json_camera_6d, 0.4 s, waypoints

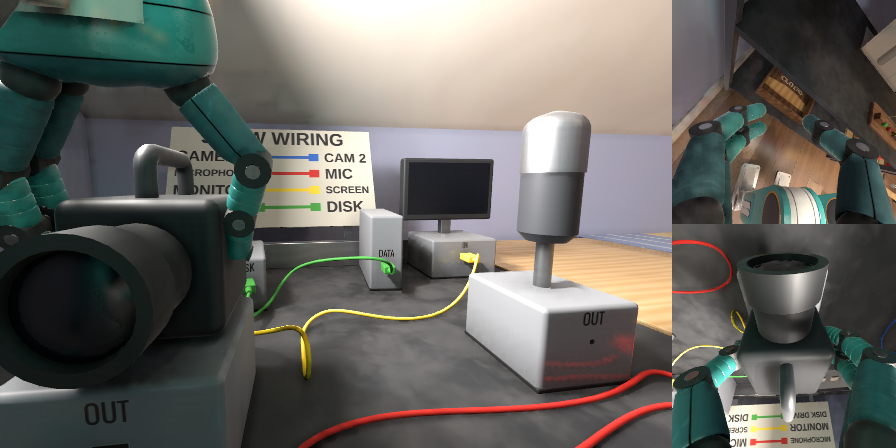R -109 9 185, -7 89 46, -99 1 -16, 78, tips 0 -47 145, 12 49 147, -12 49 147. L -272 393 10, -7 62 78, 73 -50 46, 40, tips 0 29 145, 12 -28 146, -12 -28 146. Base. Camera 939, 0 -99 -12
{"right": {"position": [-0.109, 0.009, 0.185], "rotation": [0.144, 0.461, -0.876, -0.987, 0.008, -0.158], "gripper": 0.078, "thumb": [0.000, -0.047, 0.145], "index": [0.012, 0.049, 0.147], "middle": [-0.012, 0.049, 0.147]}, "left": {"position": [-0.272, 0.393, 0.010], "rotation": [-0.676, -0.603, 0.423, 0.733, -0.497, 0.464], "gripper": 0.040, "thumb": [0.000, 0.029, 0.145], "index": [0.012, -0.028, 0.146], "middle": [-0.012, -0.028, 0.146]}, "base": [0.000, 0.000, 0.000]}

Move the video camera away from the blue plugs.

{"right": {"position": [-0.109, 0.005, 0.183], "rotation": [0.143, 0.462, -0.875, -0.987, 0.008, -0.158], "gripper": 0.064, "thumb": [0.000, -0.011, 0.137], "index": [0.012, 0.019, 0.143], "middle": [-0.012, 0.019, 0.143]}, "left": {"position": [-0.272, 0.393, 0.010], "rotation": [-0.676, -0.603, 0.423, 0.733, -0.497, 0.464], "gripper": 0.040, "thumb": [0.000, 0.029, 0.145], "index": [0.012, -0.027, 0.146], "middle": [-0.012, -0.028, 0.147]}, "base": [0.000, 0.000, 0.000]}
